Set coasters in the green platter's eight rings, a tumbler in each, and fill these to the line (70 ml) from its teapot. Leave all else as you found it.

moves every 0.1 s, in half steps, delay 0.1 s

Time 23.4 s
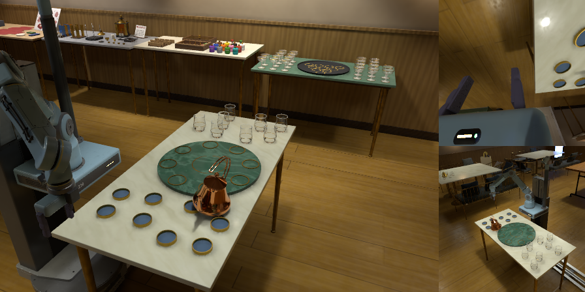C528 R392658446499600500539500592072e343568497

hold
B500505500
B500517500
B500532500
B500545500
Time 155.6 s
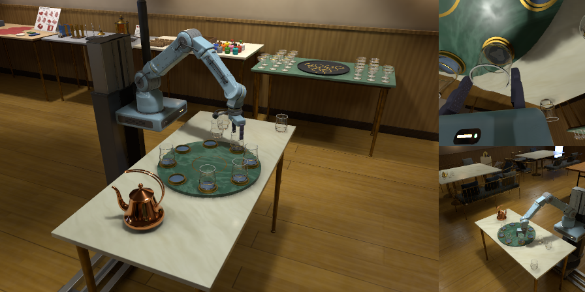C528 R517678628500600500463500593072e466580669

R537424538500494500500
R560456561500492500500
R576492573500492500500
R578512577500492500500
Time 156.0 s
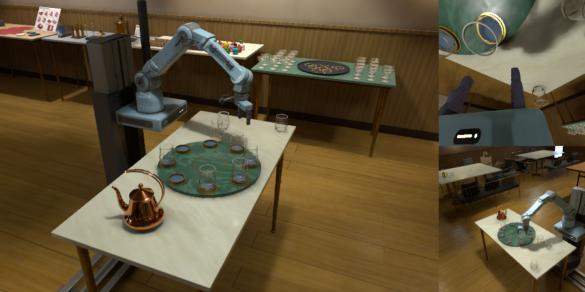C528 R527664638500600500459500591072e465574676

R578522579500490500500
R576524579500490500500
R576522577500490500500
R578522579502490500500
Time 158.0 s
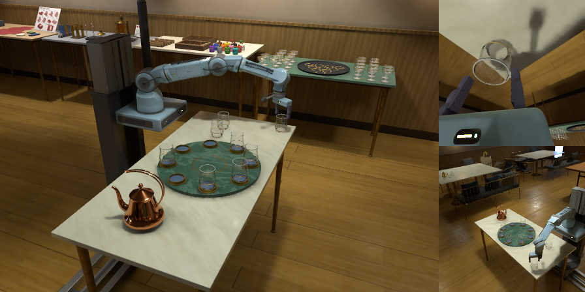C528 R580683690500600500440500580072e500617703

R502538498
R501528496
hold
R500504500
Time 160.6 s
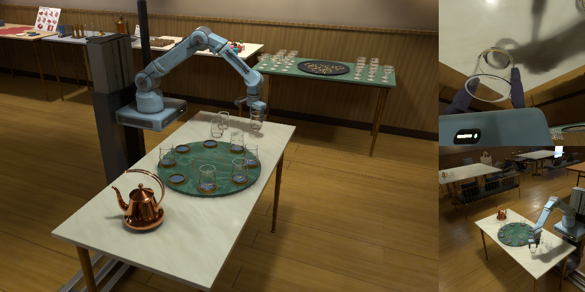C528 R540679670500600500440500580061e477579689

R404490453
R406490453
R405488451
R405488451
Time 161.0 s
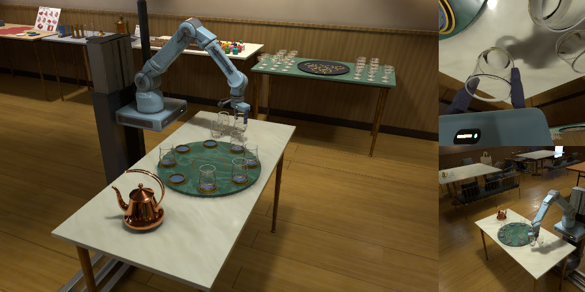C528 R519677660500600500440500580061e465570683

R401490452e446468485
R404492453
R406492453
R403492451
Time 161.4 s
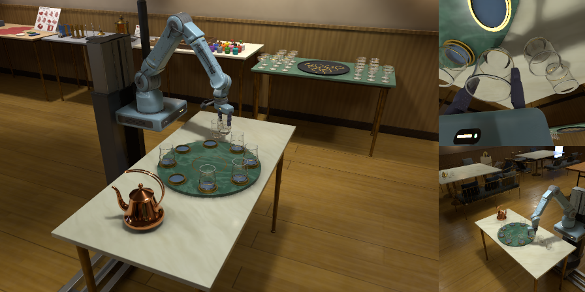C528 R499675650500600501440500580061e453563679

R405496451
R403498451
R405500451
R406502453
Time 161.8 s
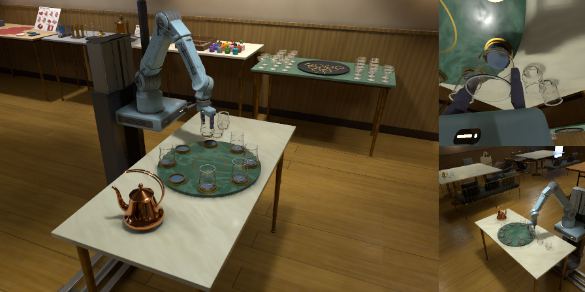C528 R478674640500600501440499580061e440559674

R406504455498502500500
R410504457
R427502463
R448502474
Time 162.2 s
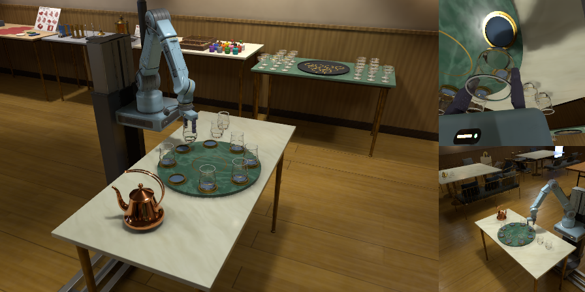C528 R457675630500600500441500581061e429557669

R472500487
hold
hold
R500516504
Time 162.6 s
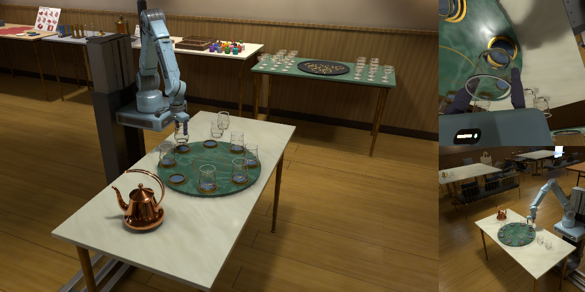C528 R450675627500600500441500580061e425557667

R499534508
R499542508
R500536504
R500526502
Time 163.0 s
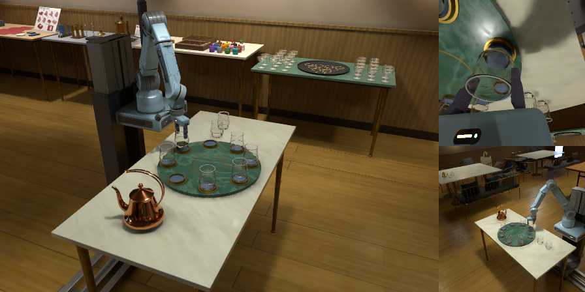C528 R450681628500600500441500581061e427560664

R500520502500498500511
R498508502
R498502502500500500500
R498500502
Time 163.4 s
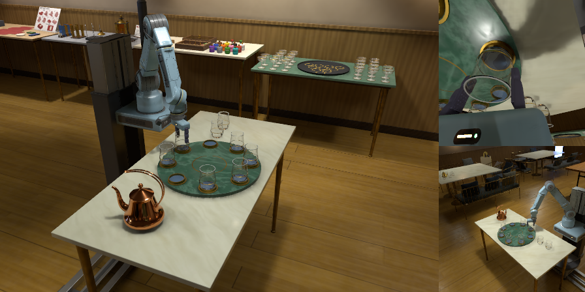C528 R450685628500600500440500580072e429562661

R500496502
R500476500
R500450500
R504424503
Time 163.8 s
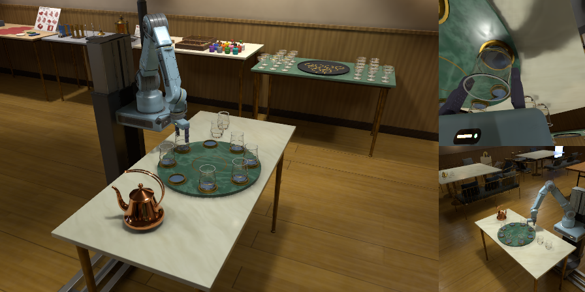C528 R450683628500600500440500580072e428561662

R512414515
R533436538
R556470562
R570502576
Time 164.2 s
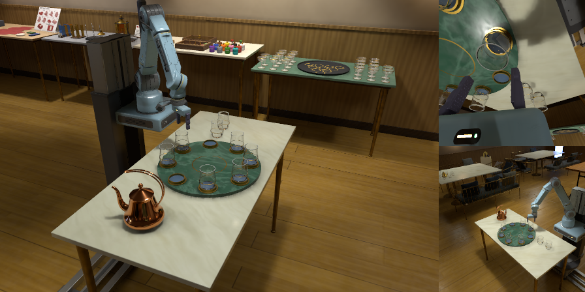C528 R453668632500600500440500580072e424553674

R570518578
R570526576
R570528576
R568528578
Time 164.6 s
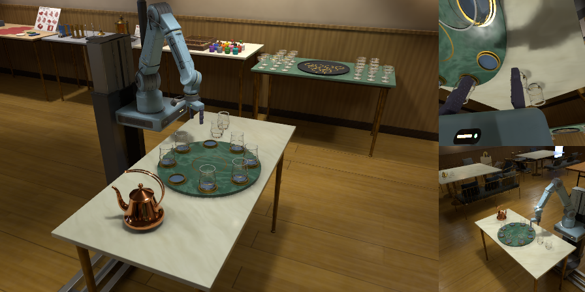C528 R468670649500600500440500580072e433553680

R568526576
R568524574
R563522569
R549520556
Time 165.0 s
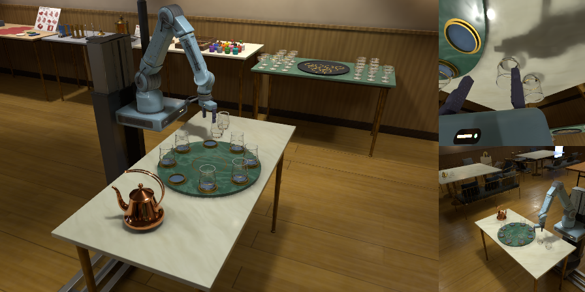C528 R483676665500600500440500580072e445556686

R533514536
R516506518
hold
hold
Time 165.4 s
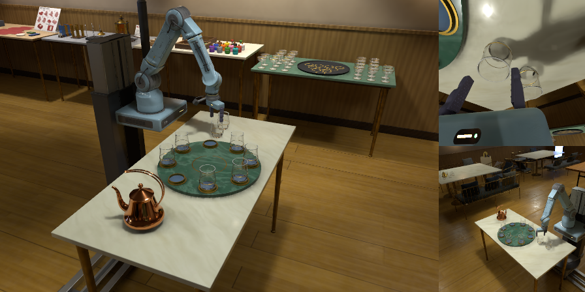C528 R491679674500600500440500580072e452558689

hold
R504514500
R506528501
R504542501
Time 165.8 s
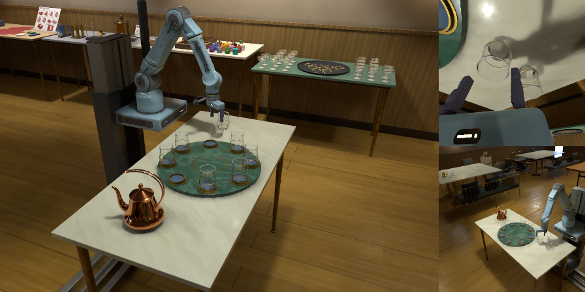C528 R491681674500600500440500580072e454560688

R500546502
R502540500
R504528498
R502514498
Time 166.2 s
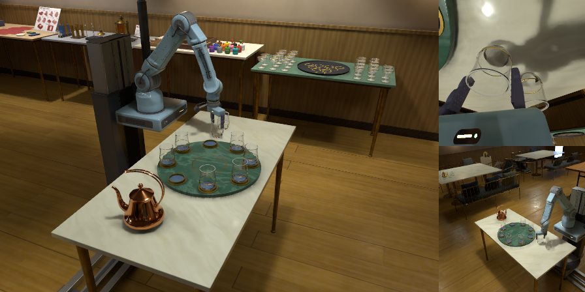C528 R492689674500600500440500580072e459564686

hold
hold
R500498500500500500485
hold
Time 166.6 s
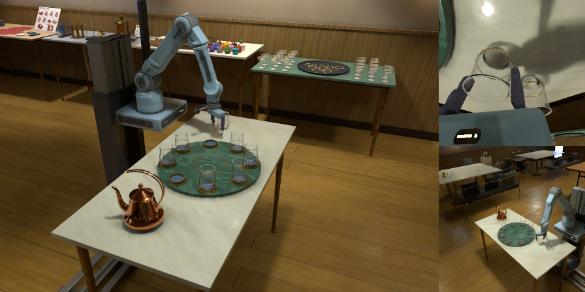C528 R492691674500600500440500580072e461565686

hold
hold
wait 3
R500500500500500500490
hold
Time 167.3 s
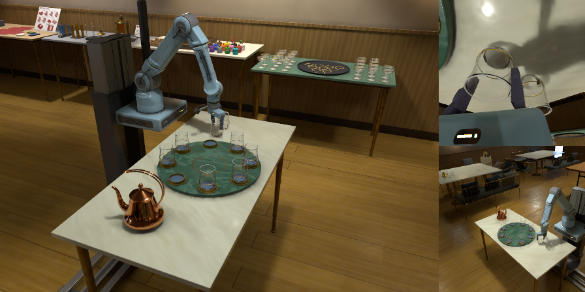C528 R492690674500600500440500580062e461565686

hold
hold
hold
R498498498
R498480496
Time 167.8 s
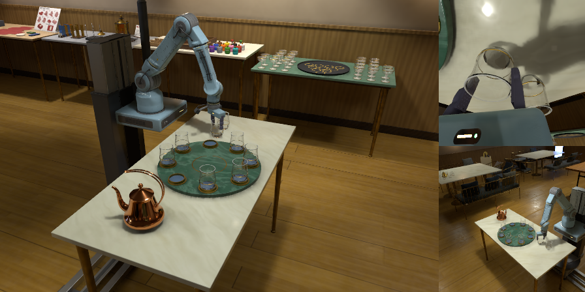C528 R492690674500600500440500580062e461565686

R496460486
R491458457e461478491
R483464426e460486471
R479460414e455488465
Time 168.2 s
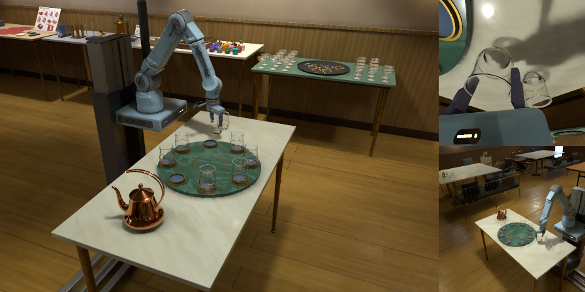C528 R490683667500600500440500580062e455562685

R479454414e454486469
R477464414e462494468
R478478416e470502467
R482492436
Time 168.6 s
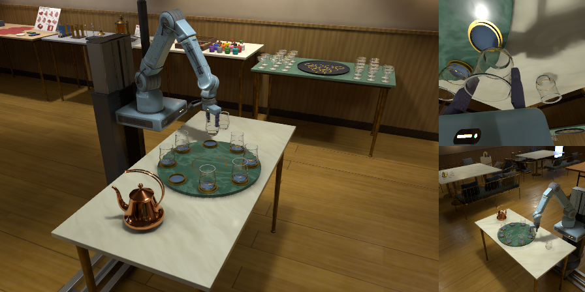C528 R486675648500600500440500580062e446559678

R486498455
R493500479
hold
hold
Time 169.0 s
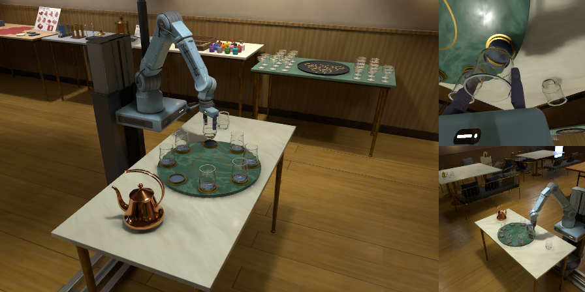C528 R483675640500600500440500580062e443561673

R500500500
hold
R500510502
R500526504
R500538504
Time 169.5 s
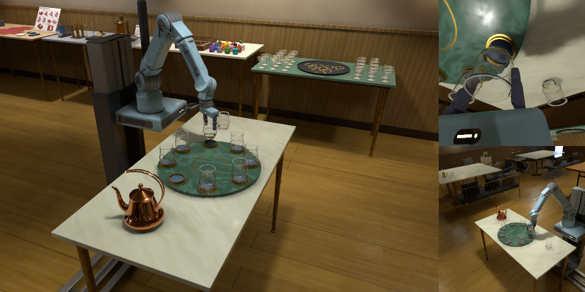C528 R483676640500600500440500580062e444561673

R500538502
R500532502
R500522502
R500514502500500500510
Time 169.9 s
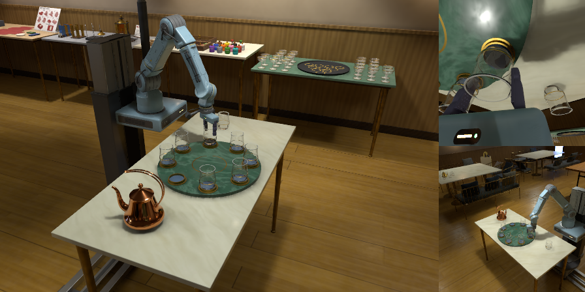C528 R483684641500600500440500580062e447565669

R498504502
R498500502
hold
R500488500
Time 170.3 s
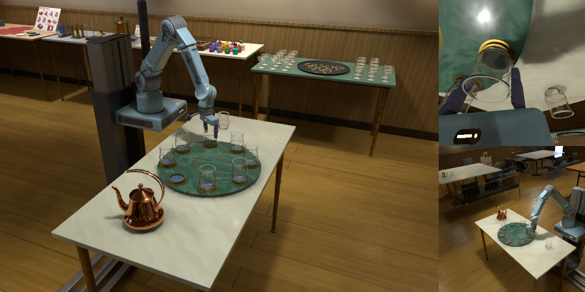C528 R483685642500600500440500580072e448566669

R500464500
R500436504
R501416510
R508424533
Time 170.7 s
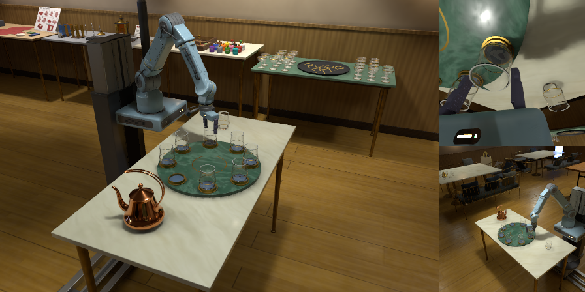C528 R483678642500600500440500580072e445562672

R520456566
R527490591
R528512597
R529524601
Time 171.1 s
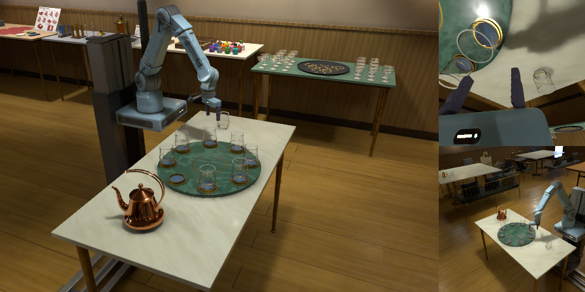C528 R487667654500600500440500580072e441555683

R531526601
R529526601
R528526599
R528526597
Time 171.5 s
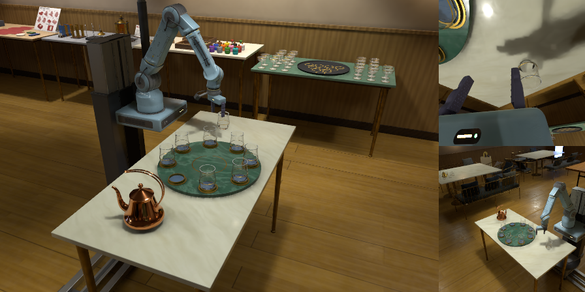C528 R493673676500600500440500580072e448555692

R526524596
R522520582
R517514560
R510508535
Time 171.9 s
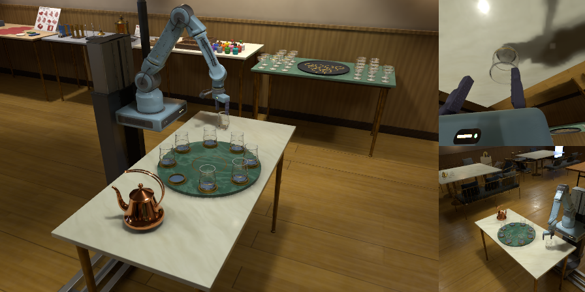C528 R499678696499600500440500580072e456557702

R504502514
hold
hold
R502514500
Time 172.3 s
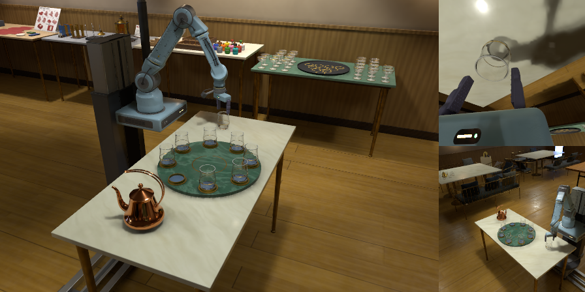C528 R500679700500600500440500580072e458558704

R504530500
R504544500
R502546498
R502538498
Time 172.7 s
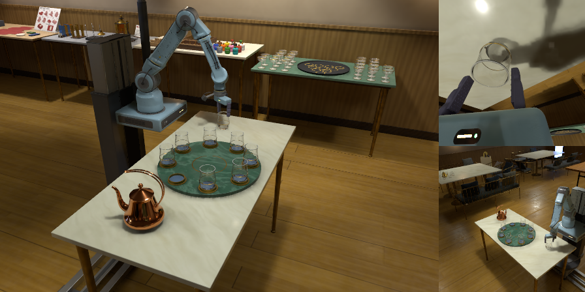C528 R501684700500600500440500580072e463561703

R502528498
R502514498
hold
hold
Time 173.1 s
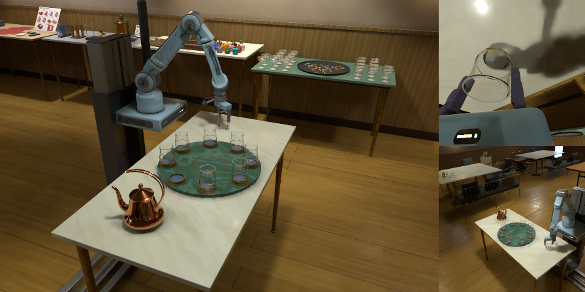C528 R501691700500600500440500580072e467565702

R500500500500500500485
hold
hold
hold
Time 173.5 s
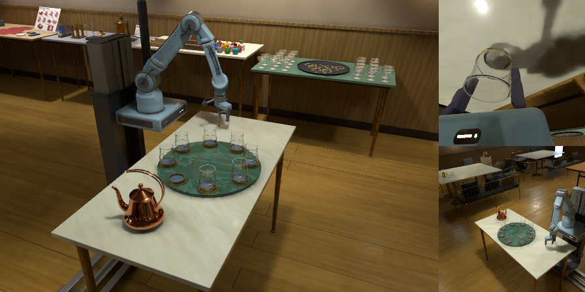C528 R501691700500600500440500580063e467565702

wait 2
R500500502500500500490
hold
R500500500
hold
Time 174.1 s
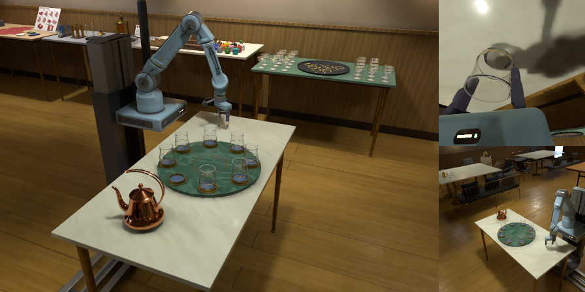C528 R501691700500600500440500580062e467565703

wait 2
R500486498
R500462496
R494438485
R485422464
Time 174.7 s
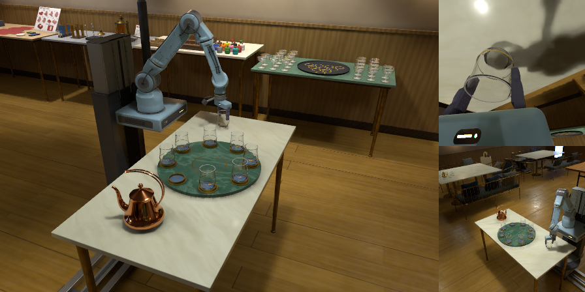C528 R501687700499600500440500580062e465563702

R477420440
R470432423
R467446413
R464456408
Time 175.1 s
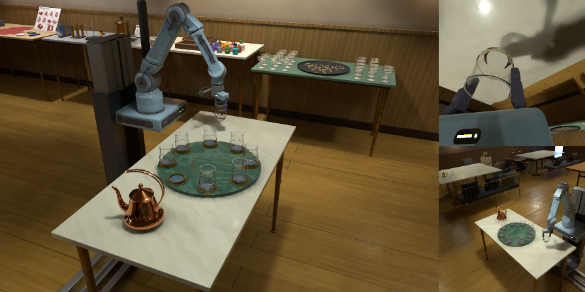C528 R496671688500600500440500580062e450554698

R464462404
R464468402
R462472400e471494475
R464474400
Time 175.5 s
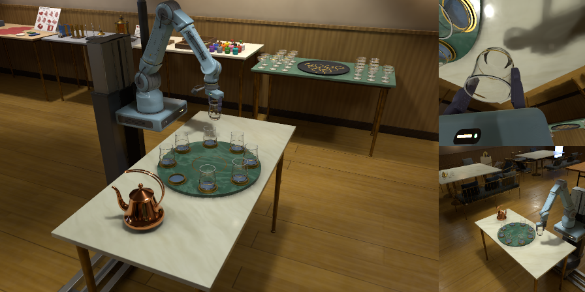C528 R489663667500600500440499580062e439551691

R462474400
R460474402
R462476402
R460480400
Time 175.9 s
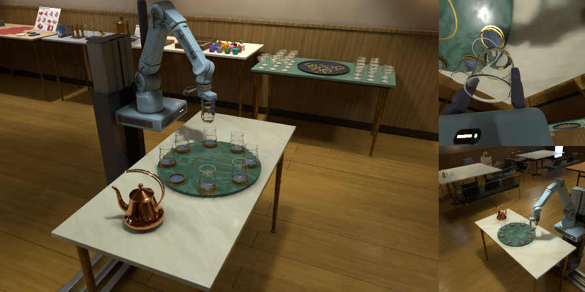C528 R480657646500600501440499580062e434551685

R458492400
R460510400
R464526402
R466532401
